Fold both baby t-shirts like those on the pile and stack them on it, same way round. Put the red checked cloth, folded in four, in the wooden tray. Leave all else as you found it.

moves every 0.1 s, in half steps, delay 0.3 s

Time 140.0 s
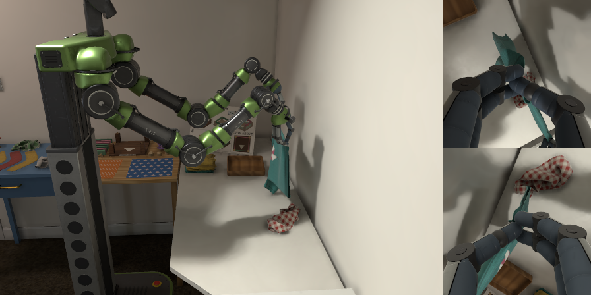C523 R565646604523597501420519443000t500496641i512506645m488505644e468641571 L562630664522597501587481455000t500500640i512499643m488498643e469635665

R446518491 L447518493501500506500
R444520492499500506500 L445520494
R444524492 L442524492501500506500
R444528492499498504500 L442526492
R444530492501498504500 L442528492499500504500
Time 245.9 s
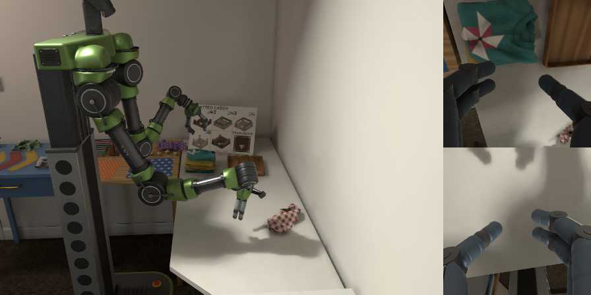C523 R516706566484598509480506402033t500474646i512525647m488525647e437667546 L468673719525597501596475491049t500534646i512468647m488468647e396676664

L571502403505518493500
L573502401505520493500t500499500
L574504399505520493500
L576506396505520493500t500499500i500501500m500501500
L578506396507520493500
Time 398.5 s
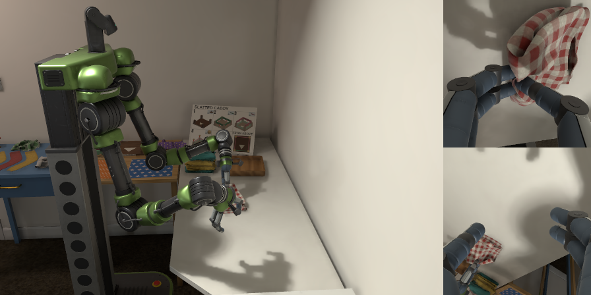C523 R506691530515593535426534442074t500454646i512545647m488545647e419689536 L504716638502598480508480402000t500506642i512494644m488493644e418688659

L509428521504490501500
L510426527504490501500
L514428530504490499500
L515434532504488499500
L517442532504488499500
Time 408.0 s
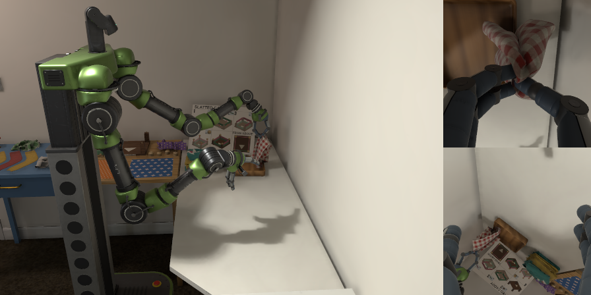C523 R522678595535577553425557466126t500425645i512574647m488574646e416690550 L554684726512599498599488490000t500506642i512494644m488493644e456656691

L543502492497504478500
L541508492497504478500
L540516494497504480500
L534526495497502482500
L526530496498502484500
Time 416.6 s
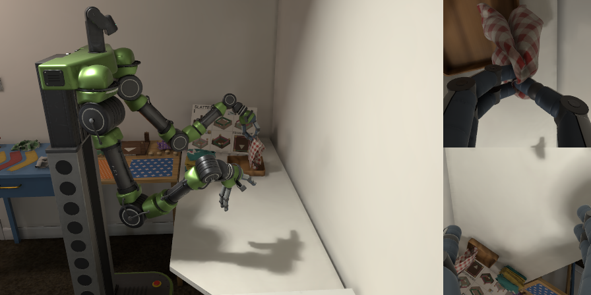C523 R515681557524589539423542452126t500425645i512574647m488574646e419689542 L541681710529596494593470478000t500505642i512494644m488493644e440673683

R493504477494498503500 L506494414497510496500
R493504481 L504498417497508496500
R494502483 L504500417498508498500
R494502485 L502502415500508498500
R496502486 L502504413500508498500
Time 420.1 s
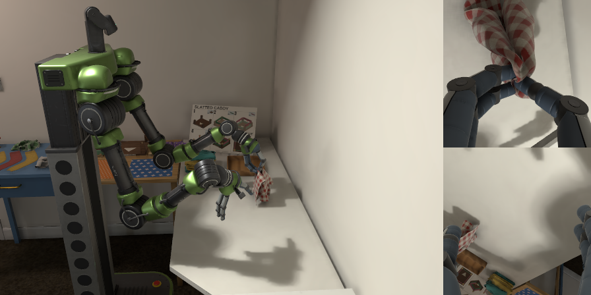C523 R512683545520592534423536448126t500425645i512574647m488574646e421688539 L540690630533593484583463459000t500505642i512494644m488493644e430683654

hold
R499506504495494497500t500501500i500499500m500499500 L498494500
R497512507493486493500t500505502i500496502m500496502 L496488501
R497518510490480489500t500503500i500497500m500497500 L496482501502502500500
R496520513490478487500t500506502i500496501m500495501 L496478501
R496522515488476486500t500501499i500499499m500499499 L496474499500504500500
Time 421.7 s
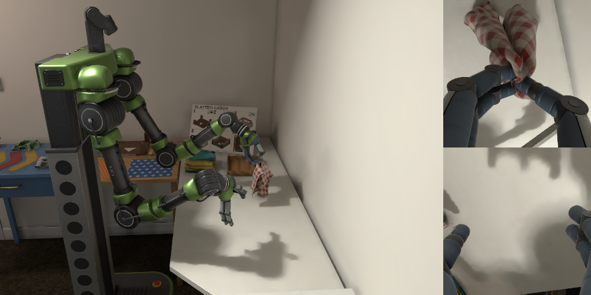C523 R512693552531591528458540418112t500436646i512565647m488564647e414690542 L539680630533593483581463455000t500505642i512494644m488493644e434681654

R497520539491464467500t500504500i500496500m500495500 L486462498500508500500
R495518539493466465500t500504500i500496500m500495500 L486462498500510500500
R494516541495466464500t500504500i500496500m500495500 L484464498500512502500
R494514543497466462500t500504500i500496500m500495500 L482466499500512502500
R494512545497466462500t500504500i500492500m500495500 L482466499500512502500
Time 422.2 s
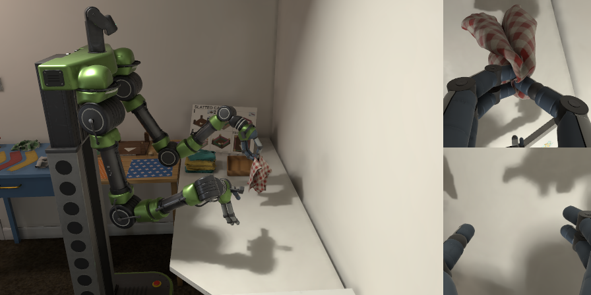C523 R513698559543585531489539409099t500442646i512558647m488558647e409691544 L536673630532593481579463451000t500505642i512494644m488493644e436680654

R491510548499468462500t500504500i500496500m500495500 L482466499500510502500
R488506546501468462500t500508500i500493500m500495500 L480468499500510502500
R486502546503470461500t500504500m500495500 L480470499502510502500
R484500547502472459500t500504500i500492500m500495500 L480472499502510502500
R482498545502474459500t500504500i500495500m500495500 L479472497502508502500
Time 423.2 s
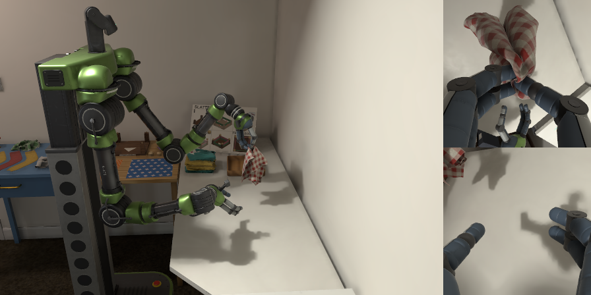C523 R510701577564556553546527415072t500454646i512544647m488544647e399692547 L529660629527594479572466440000t500505642i512494644m488493644e442676655

R475490534507482465500t500505500i500495500m500495500 L490488499500504500500
R474490532507484467500t500505500i500495500m500495500
R474490530508486469500t500505500i500495500m500495500
R475488526508488469500t500505500i500495500m500495500
R475488524508490471500t500505500i500495500m500495500
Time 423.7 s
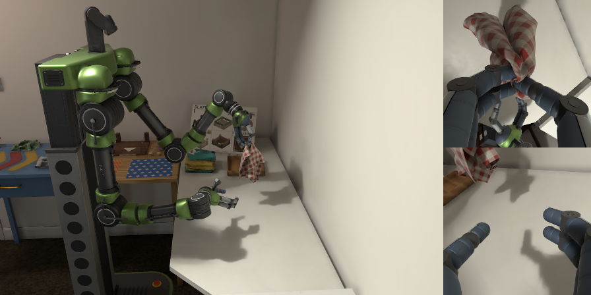C523 R506699585568536564564515425059t500461646i512537647m488537647e394692548 L527657629526594478570466437000t500505642i512494644m488493644e443676655

R477488520508490473500t500505500i500495500m500495500
R478488517509492477500t500504499i500497499m500497499
R480490515507492479500t500511497i500491498m500492498
R483494510t500504499i500497499m500498499
Rt500507498i500494499m500494499
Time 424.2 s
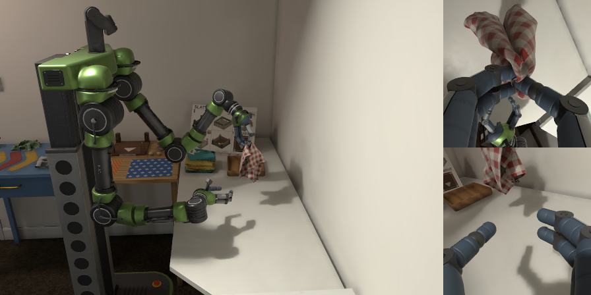C523 R501697591568518571572505431045t500468646i512530647m488530647e390691548 L527657629525594477570466437000t500505642i512494644m488493644e444675655

Rt500496501i500503501m500503501
hold
Ri500504501
Rt500498501
hold
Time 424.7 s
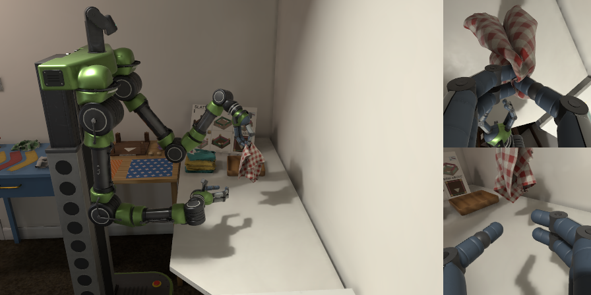C523 R498695593566509574575500433031t500475644i512524646m488524645e388691548 L527657629525594477570466437000t500505642i512494644m488493644e444675655

hold
R498498500500500498500
hold
hold
hold
hold
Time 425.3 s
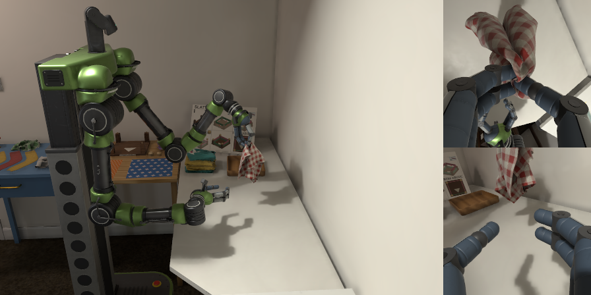C523 R498695593566509574575500433040t500471645i512527647m488528646e388691548 L527657629525594477570466437000t500505642i512494644m488493644e444675655

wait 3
R503496508
R508494513502498500500t500501500
R513492522502496500500m500499500
R516492526504496497500m500500501
R519490532504496497500t500504499i500497499m500497499
R521490535504494497500t500501500i500499500m500498500
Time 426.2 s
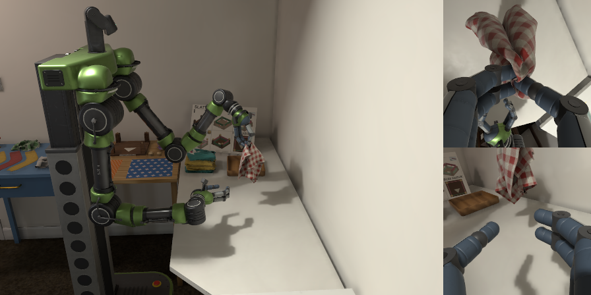C523 R499695594566509574575500434040t500471645i512527647m488528646e389691548 L527657629525594477570466437000t500505642i512494644m488493644e444675655

R523490537502494498500t500503499i500497499m500498499
R524490541502494498500t500500501i500499501m500499501
R526492543504494497500t500503500i500498500m500499500
R527492545503494495500t500500501i500500501
R529494544504494497500m500499500
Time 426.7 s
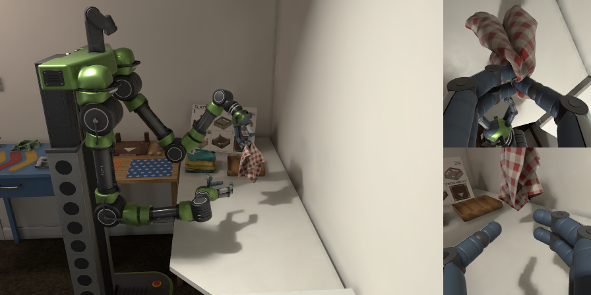C523 R503693600564506577577500436035t500473645i512526646m488526646e394692547 L527657629525594477570466437000t500505642i512494644m488493644e444675655

R531496544502494498500
R531498544i500499500
R530498542
R528498540
R525498537t500501500
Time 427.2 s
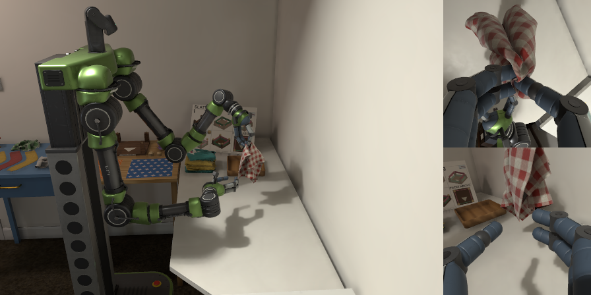C523 R509692609560503580580500440034t500474646i512525647m488525646e403692547 L527657629525594477570466437000t500505642i512494644m488493644e444675655

R523498535
R521498531
R518498528
R515498522
R510498515
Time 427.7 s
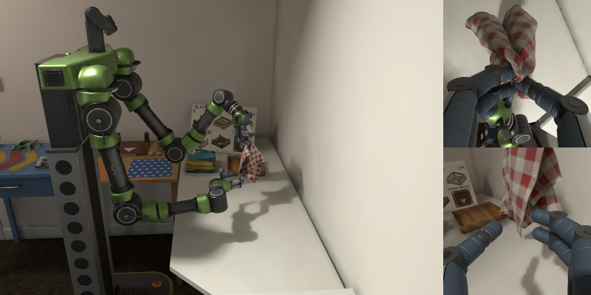C523 R515692617560503580580500440033t500475646i512525647m488525646e410691549 L527657629525594477570466437000t500505642i512494644m488493644e444675655

hold
R500498502
hold
hold
hold
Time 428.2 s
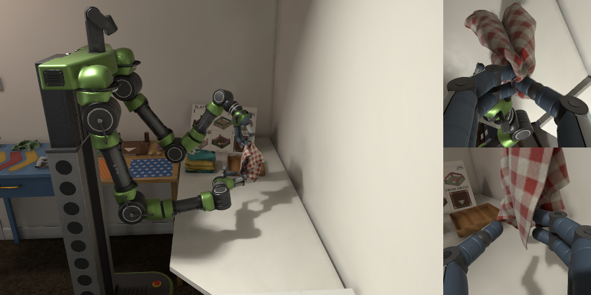C523 R518692621560503580580500440032t500475646i512525647m488525646e414690550 L527657629525594477570466437000t500505642i512494644m488493644e444675655

hold
hold
hold
hold
hold
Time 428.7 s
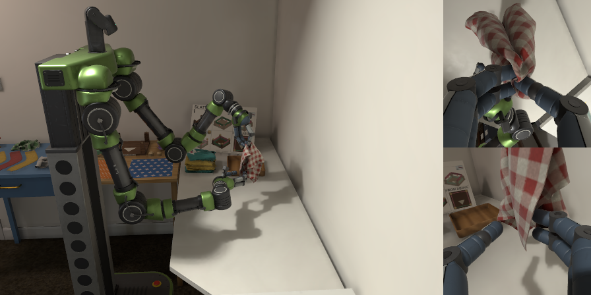C523 R518692621560503580580500440032t500475646i512525647m488525646e414690550 L527657629525594477570466437000t500505642i512494644m488493644e444675655

hold
Rt500502500i500497500m500497500
Rt500505499i500497499
Rt500504500i500496500
R500498500t500505498i500496499m500497499
Rt500510497i500491498m500492498
Rt500502500i500499500m500499500
Rt500506499i500496499m500496499
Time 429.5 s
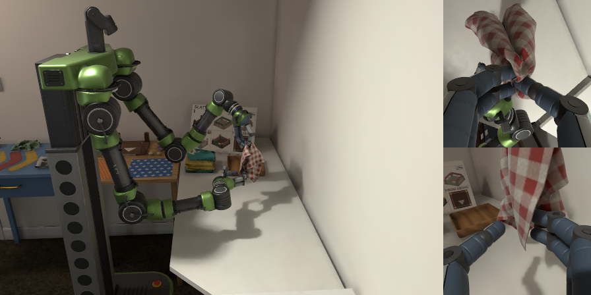C523 R518692621560503580580500440026t500478645i512522646m488522646e414690550 L527657629525594477570466437000t500505642i512494644m488493644e444675655

Rt500497502i500502501m500502501
Rt500503500i500497500m500497500
R500498500t500499501i500499501m500499501
Ri500498501m500497501
Rt500505498i500497499m500497499
Rt500499500i500499500m500498500
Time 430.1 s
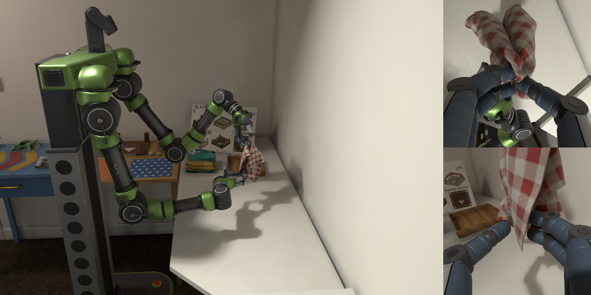C523 R518692621560503580580500440015t500485645i512517646m488518646e414690550 L527657629525594477570466437000t500505642i512494644m488493644e444675655

Rt500502500i500498500
Rt500506498i500494498m500494498
Rt500500501i500499500m500499500
Rt500507497i500493498m500493498
Rt500510496i500492497m500492497
hold
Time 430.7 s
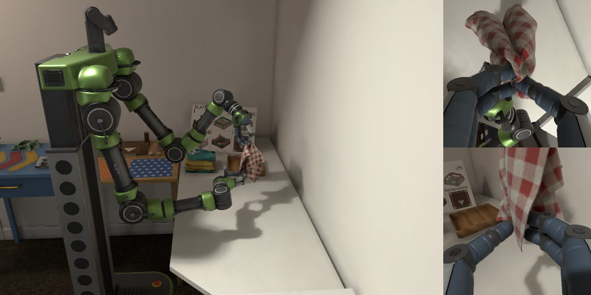C523 R519692621560503580580500440006t500489644i512512645m488513645e414690550 L527657629525594477570466437000t500505642i512494644m488493644e444675655

R500500500t500512494i500490496m500490496
hold
Rt500517490i500485493m500485493
Rt500518489i500484492m500484492
Rt500519489
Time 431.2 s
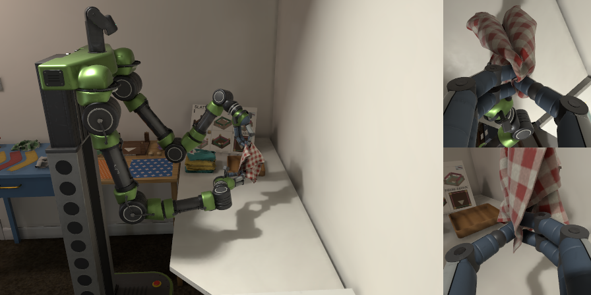C523 R519692622560503580580500440000t500495642i512507644m488508644e414690550 L527657629525594477570466437000t500505642i512494644m488493644e444675655

Rm500484493
hold
hold
Ri500485493
hold
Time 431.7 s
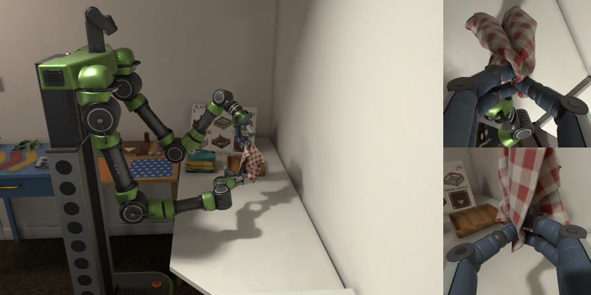C523 R519692622560503580580500440000t500496641i512505643m488506644e414690550 L527657629525594477570466437000t500505642i512494644m488493644e444675655

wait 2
Ri500485492m500484492
R494502499500500502500t500518489 L494506501
R484512500501500508500 L486518502
R474522502500500516500 L478530503502500502500
R468526503501498520500 L474536504
R466528501501498520500 L474540504
R467528499501498520500 L476540503500500502500
R469528498499498522500 L478540503
R473526498499496522500 L482540501502500502500
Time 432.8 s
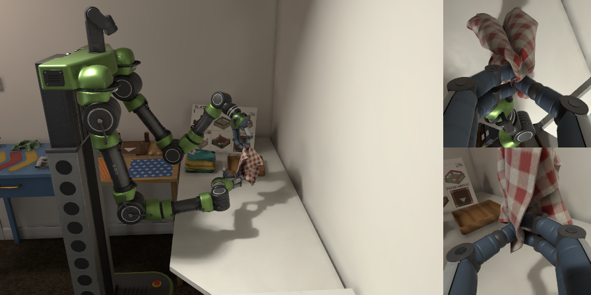C523 R516695622559507580580505440000t500496641i512505644m488506644e412691550 L524661629525594478570467437000t500505642i512494644m488493644e440678655

R475526497499496522500 L486540500502500502500
R477524497501496520500 L488540500
R479522493499498522500 L492538499502500502500
R480522491500500528500 L495538495
R481520482501500532500 L498538488502502502500
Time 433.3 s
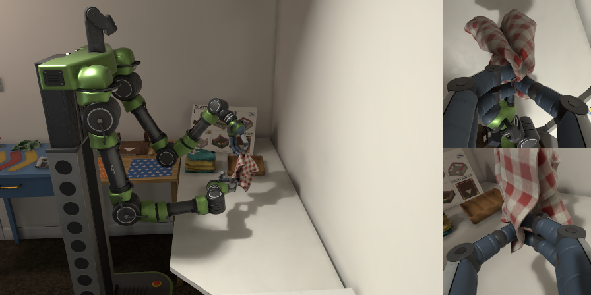C523 R510701621556516581580517442000t500496641i512505644m488506644e408691549 L521669630524595479570468437000t500505642i512494644m488493644e433682655

R482520474501502536500 L499538482
R483518466501502536500 L500536474500502502500
R484518460501502536500 L501536467502502502500
R483516454501502536500 L501534464502502502500
R485516452501502536500 L502536459502504502500
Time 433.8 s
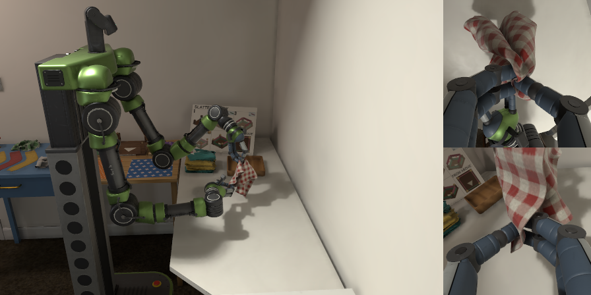C523 R506706619551526582575533442000t500496641i512505644m488506644e406691549 L520677628523595480570470436000t500505642i512494644m488493644e428684655

R485516450501502538500 L502536457
R487514451501500538500 L502536459
R489514453501502536500 L503536461500502502500
R492514455501504534500 L505536463502504502500
R494514454501508534500 L507536463
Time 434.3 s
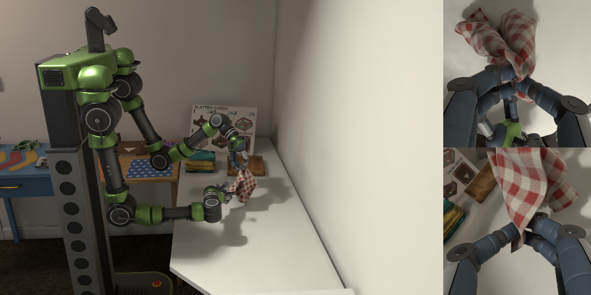C523 R503710610544538581563551442000t500496641i512505644m488505644e404691548 L521685621521596481570472434000t500505642i512494644m488493644e426685653

R494512454499510535500 L507536463502504502500
R494510454499510535500 L507538461
R494510454499510535500 L507538461500504502500
R494510454499510535500 L509538460
R494510456499510535500 L509538462502504502500
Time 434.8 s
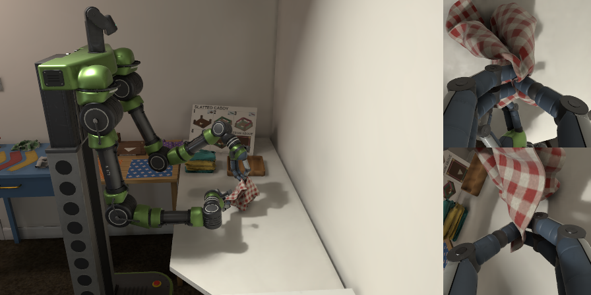C523 R502713600536548580546566440000t500497641i512505644m488505644e404691547 L522693613519596482569473432000t500505642i512494644m488493644e425685650

R494510458499510535500 L509538464502504500500
R494508460499510535500 L509538466502504500500
R495508462499510533500 L510538468502504500500
R495506466498510529500 L510540470502504502500
R497506468498510527500 L508540473
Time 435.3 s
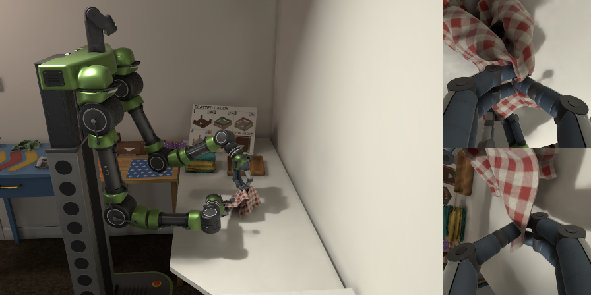C523 R501715591529556578525574437000t500497641i512505644m488505644e403691546 L524701605517597482567475430000t500505642i512494644m488493644e426685648

R498506470497510525500 L510540474502502502500
R498504472499510522500 L509542477502502502500
R498504474499510522500 L509542477502504502500
R499504476497510523500 L509544477
R501504478497510523500 L509544479500504502500
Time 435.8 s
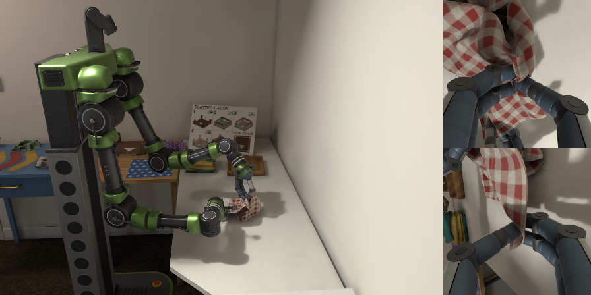C523 R500717584522562575505576436000t500497641i512505644m488505644e404691546 L526709599516597483566477428000t500505642i512494644m488493644e427684646

R501502482497508519500 L510538482
R500500488 L505524489
R499498494499502506500
R498498498
L498500500502500500500
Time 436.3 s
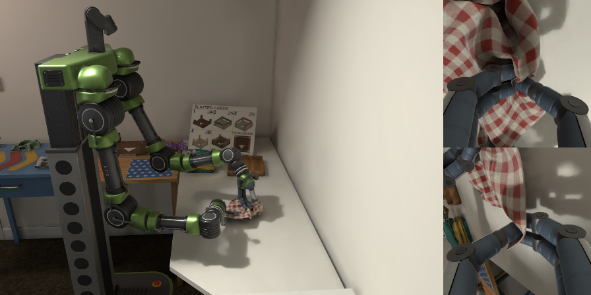C523 R500718579517566573488575435000t500497641i512505644m488505644e404691545 L529718595514598484565479427000t500505642i512494644m488493644e429683644

hold
hold
L498498502
hold
Lt500482490i500514493m500515493
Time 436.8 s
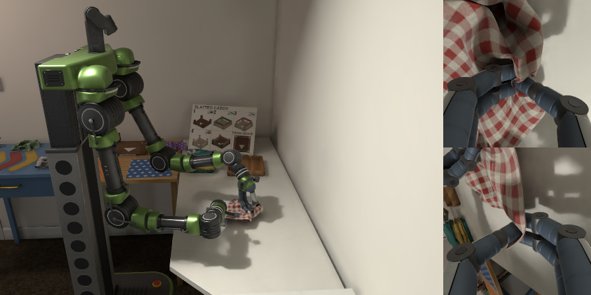C523 R500719578515567573486574435000t500497641i512505644m488505644e405691545 L529720594514598484564479426000t500505642i512494644m488493644e429682644

Lt500488494i500510496m500510496
Lt500490495i500508497m500508497
Lt500494497i500504498m500505498
L498498500500500502500t500504501i500496501m500497501
Lt500511503i500490502m500491502
Lt500511503
L498496500t500512503i500489502m500489502
L498494500502502500500t500506501i500494501m500494501
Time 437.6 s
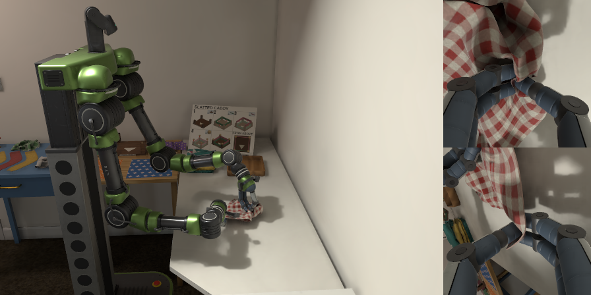C523 R500719578515567573486574435000t500497641i512505644m488505644e405691545 L529720594513598485565480426000t500506642i512493645m488493644e429682644

L498486502502504502500t500504500i500496500m500496500
L498478502502508502500t500502500i500498500m500498500
L497464507502510502500
L497456508502512502500t500501500i500498500m500498500
L495456511504512501500t500501500
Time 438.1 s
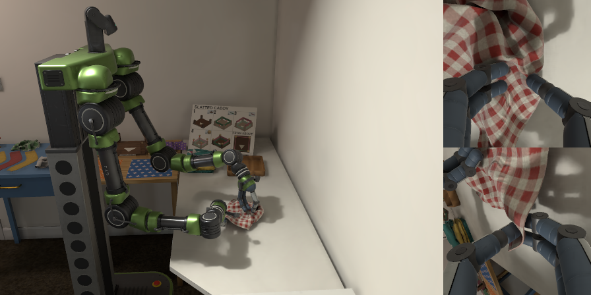C523 R500718578515567573486574435000t500497641i512505644m488505644e405691545 L529719594512598486564481426021t500520646i512482647m488482647e430682643

L494464513505514503500i500499500
L489478520505520503500
L486486530505528503500
L480494543507532503500
L474496556507534503500
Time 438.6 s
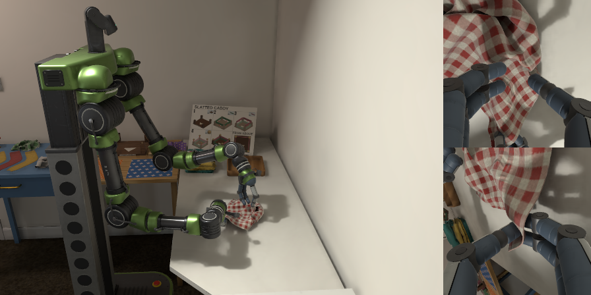C523 R500719578515567573486574435000t500497641i512505644m488505644e405691545 L528712595510599487558483420025t500521646i512480647m488480646e433681643

L467498567507536503500
L464498572507536503500
L464498574507536503500
L466500572508536503500
L469506567508532503500
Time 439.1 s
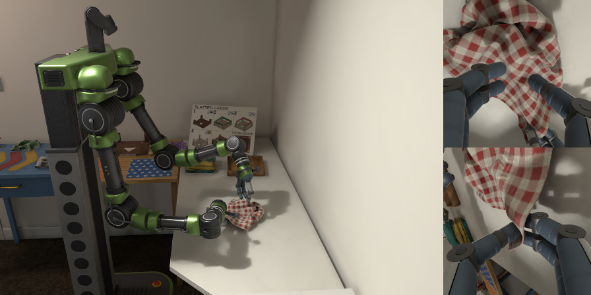C523 R500719578515567573486574435000t500497641i512505644m488505644e405691545 L525710604505599489541488409025t500521646i512480647m488479646e434681646

L471514563508530503500
L472526561507526503500
L474536556507526503500
L476542548506524501500
L481544535506524501500
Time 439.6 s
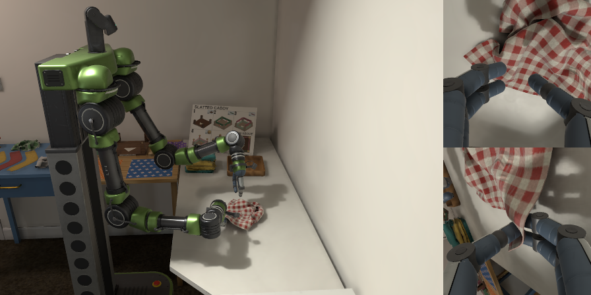C523 R500719578515567573486574435000t500497641i512505644m488505644e405691545 L518711618502600494518493402025t500521646i512480647m488479646e432682651

L489540522
L493538511
L497534505
L498534502
L498532500
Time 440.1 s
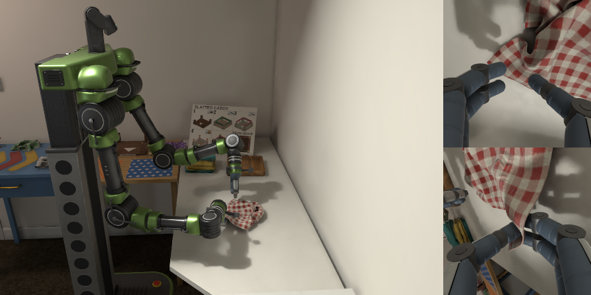C523 R500718578515567573486574435000t500497641i512505644m488505644e405691545 L514719627500600498501498400025t500521646i512480647m488479646e430683654

L498530500
L498520500
hold
hold
L498500500
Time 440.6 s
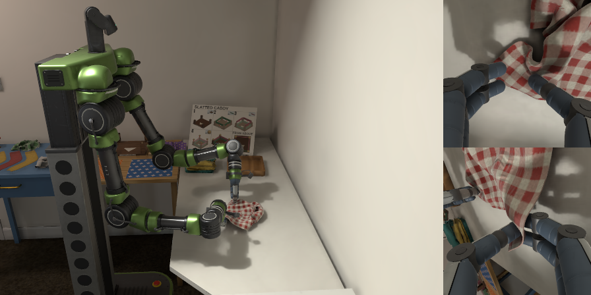C523 R500718578515567573486574435000t500497641i512505644m488505644e405691545 L514726628500600498500498400025t500521646i512480647m488479646e429684654

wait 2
L500502498
L499504496
L499506496500502500500
L499506496
L500504498
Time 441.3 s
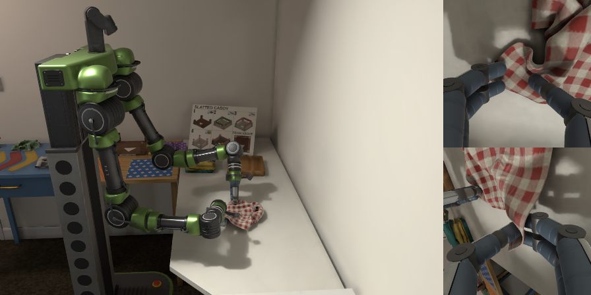C523 R500718578515567573486574435000t500497641i512505644m488505644e405691545 L514728628500600498500498400025t500521646i512480647m488479646e428684654

hold
hold
L498500500
hold
hold
